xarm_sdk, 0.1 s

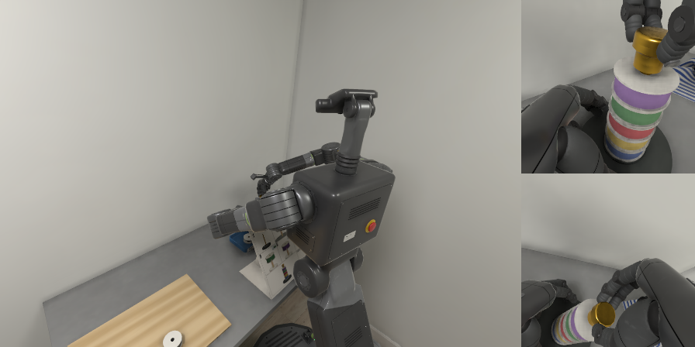R 550 -96 161, 0 0 -100, 97 -25 0, 23, tips 15 27 124, 25 65 126, 6 66 125, -10 40 61, -21 39 56. L 554 -75 28, -5 -67 -74, -99 15 -7, 89, tips 15 5 124, 23 -99 126, 7 -99 125, -10 -40 66, -22 -39 59. Base. Camera -401 576 828, 75 -52 -41, -54 -84 6
right.set_servo_cartesian([550.3, -96.0, 161.2, -179.8, -0.2, 75.7])
right.set_gripper_position(206)
right.move_thumb(14.9, 27.2, 123.9)
right.move_index(24.7, 65.0, 125.5)
right.move_middle(5.8, 65.9, 124.7)
right.move_ring(-9.5, 40.0, 61.2)
right.move_little(-20.9, 39.4, 55.7)
left.set_servo_cartesian([553.5, -74.8, 28.4, -174.7, -42.3, -102.0])
left.set_gripper_position(788)
left.move_thumb(14.9, 5.0, 124.4)
left.move_index(23.4, -99.0, 125.6)
left.move_middle(6.8, -99.0, 125.3)
left.move_ring(-10.0, -40.2, 66.0)
left.move_little(-21.7, -38.9, 59.4)
base.move(0.0, 0.0, 0.0)

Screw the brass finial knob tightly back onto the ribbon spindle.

right.set_servo_cartesian([550.8, -96.5, 161.1, -180.1, 0.1, 46.8])
right.set_gripper_position(74)
right.move_thumb(16.1, 41.0, 120.2)
right.move_index(22.6, 58.0, 123.5)
right.move_middle(5.8, 60.0, 122.8)
right.move_ring(-9.5, 40.0, 58.2)
right.move_little(-20.9, 39.9, 53.8)
left.set_servo_cartesian([553.7, -73.2, 23.7, -174.0, -41.8, -102.4])
left.set_gripper_position(656)
left.move_thumb(7.7, -0.3, 124.6)
left.move_index(23.4, -98.9, 125.6)
left.move_middle(6.4, -98.2, 125.9)
left.move_ring(-10.0, -40.3, 66.1)
left.move_little(-21.0, -39.7, 58.5)
